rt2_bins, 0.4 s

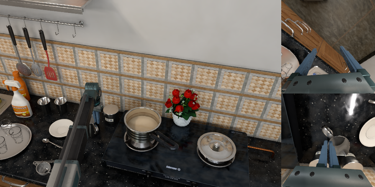R 680 -569 924, 0 -1 -100, 72 69 -1, 4. L 752 229 924, 0 0 -100, -8 100 0, 80. Camera -391 -239 2014, 67 -39 -63, -50 -87 0

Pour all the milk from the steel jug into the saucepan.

0 128 128 128 128 128 128 152 128 128 128 128 128 128 0
